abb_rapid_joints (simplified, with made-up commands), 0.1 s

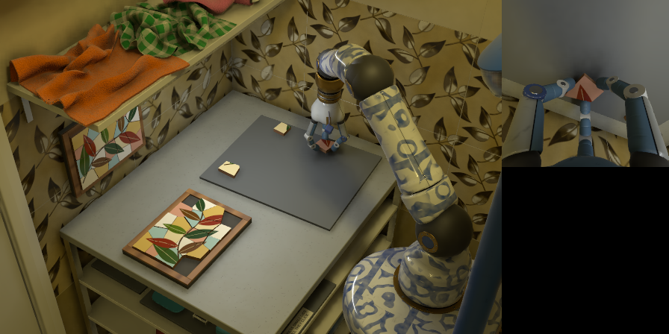R joints 15 41 -30 87 22 57 -51, 482 -307 39, 0 -1 -100, 100 0 0, 37, tips 0 -26 147, 24 13 146, -23 13 147. Torso joints 440. Base. Camera -162 1028 1206, 42 -63 -65, -84 -55 -1
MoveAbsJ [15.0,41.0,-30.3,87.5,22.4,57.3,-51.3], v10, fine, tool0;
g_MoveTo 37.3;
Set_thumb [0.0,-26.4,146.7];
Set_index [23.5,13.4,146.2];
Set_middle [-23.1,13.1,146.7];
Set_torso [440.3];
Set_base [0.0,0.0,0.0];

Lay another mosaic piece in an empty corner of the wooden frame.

MoveAbsJ [13.6,38.4,-29.1,89.1,20.8,57.6,-54.3], v150, fine, tool0;
g_MoveTo 22.6;
Set_thumb [0.0,-21.5,144.8];
Set_index [19.3,11.3,145.1];
Set_middle [-17.1,9.2,144.4];
Set_base [0.2,-0.1,0.0];
